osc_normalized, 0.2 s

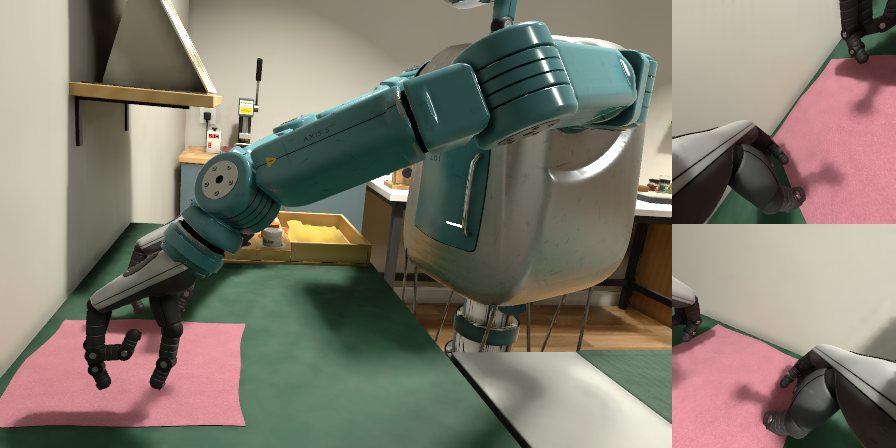R 627 57 839, 7 39 -92, 97 -25 -3, 23, tips 15 21 124, 15 74 125, 6 43 74. L 666 245 840, 2 17 -99, -97 25 2, 23, tips 15 -20 124, 15 -73 125, 6 -43 74. Base. Camera 670 761 1131, -38 -90 -22, -92 37 9

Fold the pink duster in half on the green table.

[0.045, -0.008, -0.048, 0.009, 0.001, -0.006, 0.47, 0.000, 0.000, 0.000, 0.000, 0.000, 0.000, 0.000, 0.000, 0.000, 0.046, -0.010, -0.050, 0.000, 0.000, 0.000, 0.46, 0.000, 0.000, 0.000, 0.000, 0.000, 0.000, 0.000, 0.000, 0.000, 0.000, 0.000, 0.000]
